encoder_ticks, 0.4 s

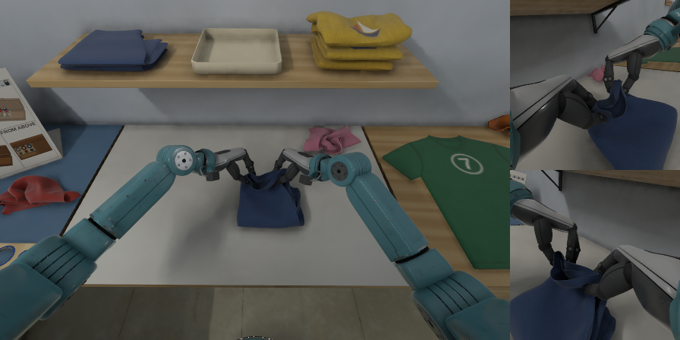R joints 29 16 -27 88 44 -52 13, 545 -59 87, 0 51 -86, 95 27 15, 1, tips 15 33 125, 21 49 125, 8 48 126. L joints 41 18 -42 77 65 -46 3, 540 10 88, -13 -53 -84, -87 47 -16, 1, tips 16 -33 125, 22 -48 125, 8 -49 126. Torso joints 354. Base. Head 0 50. Camera 130 0 606, 65 0 -76, 0 -100 0
2383,2224,1741,3047,2545,1452,2200,1,15,33,125,21,49,125,8,48,126,2511,2250,1569,2923,2784,1523,2079,1,16,-33,125,22,-48,125,8,-49,126,354,0,0,2048,2048,2613

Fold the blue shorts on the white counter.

2456,2189,1730,2877,2598,1455,2148,0,18,64,112,19,31,116,5,38,120,2565,2184,1574,2730,2861,1519,1970,0,18,-65,112,18,-31,117,5,-38,120,354,0,0,2048,2047,2611
